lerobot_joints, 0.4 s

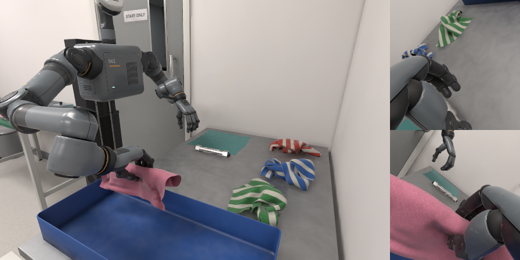R joints 23 60 -10 72 122 -94 -87, 519 -367 942, 1 40 -91, 2 91 40, 3, tips 15 40 120, 25 61 123, 6 58 123, -14 61 120. L joints 5 45 -45 144 10 -81 45, 403 91 933, 0 -1 -100, -94 34 -1, 49, tips 16 -13 123, 27 -79 124, 6 -80 125, -16 -80 121. Torso joints 693. Base. Camera 920 -754 1260, -45 83 -32, 88 48 0
{"right_j1.pos": 23.4, "right_j2.pos": 60.4, "right_j3.pos": -10.4, "right_j4.pos": 72.2, "right_j5.pos": 122.0, "right_j6.pos": -94.2, "right_j7.pos": -87.4, "right_grip.pos": 3, "right_thumb_x.pos": 15.3, "right_thumb_y.pos": 40.2, "right_thumb_z.pos": 120.5, "right_index_x.pos": 24.8, "right_index_y.pos": 61.1, "right_index_z.pos": 123.4, "right_middle_x.pos": 5.6, "right_middle_y.pos": 58.0, "right_middle_z.pos": 122.8, "right_ring_x.pos": -13.9, "right_ring_y.pos": 61.2, "right_ring_z.pos": 119.9, "left_j1.pos": 4.7, "left_j2.pos": 45.3, "left_j3.pos": -44.7, "left_j4.pos": 143.6, "left_j5.pos": 9.6, "left_j6.pos": -80.8, "left_j7.pos": 44.9, "left_grip.pos": 52, "left_thumb_x.pos": 16.3, "left_thumb_y.pos": -13.4, "left_thumb_z.pos": 123.5, "left_index_x.pos": 26.5, "left_index_y.pos": -79.2, "left_index_z.pos": 124.3, "left_middle_x.pos": 5.6, "left_middle_y.pos": -79.6, "left_middle_z.pos": 124.9, "left_ring_x.pos": -15.6, "left_ring_y.pos": -80.1, "left_ring_z.pos": 121.2, "t1.pos": 693.2, "forward.pos": 0.0, "left.pos": 0.0, "turn_left.pos": 0.0}

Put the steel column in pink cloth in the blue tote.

{"right_j1.pos": 26.3, "right_j2.pos": 56.9, "right_j3.pos": -11.7, "right_j4.pos": 63.8, "right_j5.pos": 120.5, "right_j6.pos": -98.4, "right_j7.pos": -93.1, "right_grip.pos": 0, "right_thumb_x.pos": 21.1, "right_thumb_y.pos": 65.7, "right_thumb_z.pos": 108.3, "right_index_x.pos": 23.4, "right_index_y.pos": 43.2, "right_index_z.pos": 116.8, "right_middle_x.pos": 5.6, "right_middle_y.pos": 52.5, "right_middle_z.pos": 120.2, "right_ring_x.pos": -13.4, "right_ring_y.pos": 59.5, "right_ring_z.pos": 119.2, "left_j1.pos": 4.7, "left_j2.pos": 45.3, "left_j3.pos": -44.6, "left_j4.pos": 143.6, "left_j5.pos": 9.6, "left_j6.pos": -80.8, "left_j7.pos": 44.9, "left_grip.pos": 52, "left_thumb_x.pos": 16.5, "left_thumb_y.pos": -14.0, "left_thumb_z.pos": 123.5, "left_index_x.pos": 26.4, "left_index_y.pos": -79.4, "left_index_z.pos": 124.3, "left_middle_x.pos": 5.6, "left_middle_y.pos": -79.3, "left_middle_z.pos": 124.8, "left_ring_x.pos": -15.3, "left_ring_y.pos": -79.8, "left_ring_z.pos": 121.2, "t1.pos": 693.3, "forward.pos": 0.0, "left.pos": 0.0, "turn_left.pos": 0.0}
